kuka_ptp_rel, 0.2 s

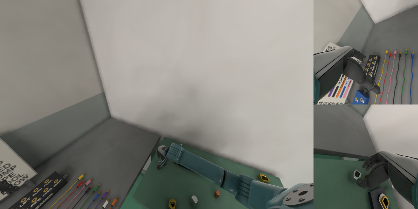R joints 14 34 -33 105 10 -66 43, 451 -236 64, 0 0 -100, 100 -5 0, 42, tips 15 18 124, 24 76 126, 6 76 125. L joints 110 82 -122 129 50 -55 61, 408 341 257, 0 0 -100, -100 0 0, 96, tips 15 12 123, 21 -106 124, 4 -106 125. Torso joints 468. Base. Head -25 30. Camera 108 -38 690, 79 -36 -50, -42 -91 0

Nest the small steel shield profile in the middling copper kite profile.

R: PTP_REL {A1 -0.31, A2 -1.77, A3 -0.72, A4 -2.34, A5 -2.12, A6 1.42, A7 0.76}
R: GRIP(33.1)
R: SET_thumb({thumb_x 0.0, thumb_y 2.0, thumb_z 0.0})
R: SET_index({index_x 0.0, index_y -3.0, index_z 0.0})
R: SET_middle({middle_x 0.0, middle_y -2.6, middle_z 0.0})
